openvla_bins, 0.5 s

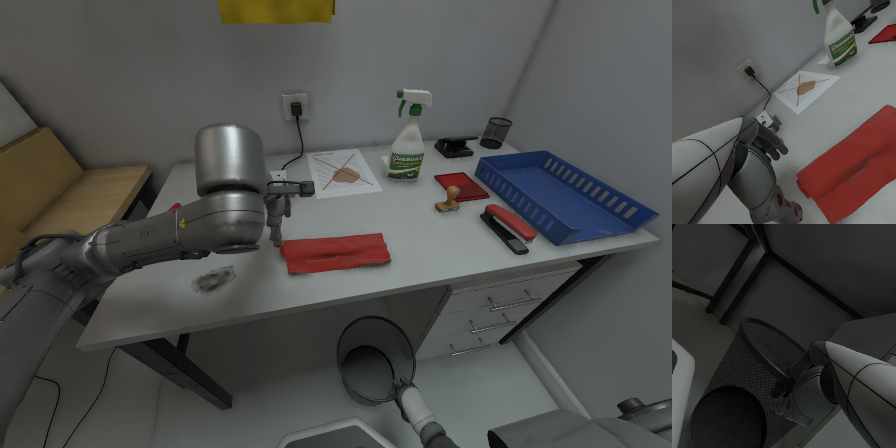R 185 531 762, -14 38 91, -32 -89 32, 0, tips 17 40 135, 27 56 136, 7 56 134, -11 63 131. L -114 3 511, 0 73 68, 6 68 -73, 69, tips 12 -8 134, 25 -94 135, 6 -94 135, -11 -94 132. Base. Head -11 43. Camera 1183, 0 -73 -68

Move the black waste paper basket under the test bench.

108 98 163 128 122 123 0 128 128 128 128 128 128 128 128 128 128 128 128 128 128 128 128 128 128 170 128 128 128 128 128 128 128 128 128 128 128 128 128 128 128 128 128
